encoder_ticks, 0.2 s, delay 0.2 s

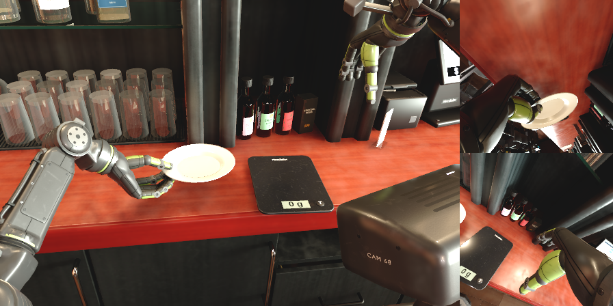R joints 147 18 -98 61 -73 98 -137, 470 -97 1366, 0 0 -100, 100 0 0, 96, tips 15 -12 123, 21 106 124, 4 106 125, -13 107 122, -28 104 102. L joints 123 71 -103 86 137 -80 129, 493 293 1172, 34 -94 -10, 4 -9 99, 0, tips 15 -42 122, 19 -56 124, 3 -56 123, -12 -56 120, -27 -57 108. Torso joints 378. Camera -146 256 1628, 83 -13 -55, -14 -99 3
3716,2253,938,2744,1219,3161,493,96,15,-12,123,21,106,124,4,106,125,-13,107,122,-28,104,102,3449,2857,879,3030,3605,1140,3515,0,15,-42,122,19,-56,124,3,-56,123,-12,-56,120,-27,-57,108,378

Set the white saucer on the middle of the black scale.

3717,2254,938,2746,1219,3160,493,96,15,-12,123,21,106,124,4,106,125,-13,107,122,-28,104,102,3454,2848,895,3113,3593,1193,3594,0,20,-69,108,20,-38,116,4,-50,120,-12,-56,120,-27,-57,108,378
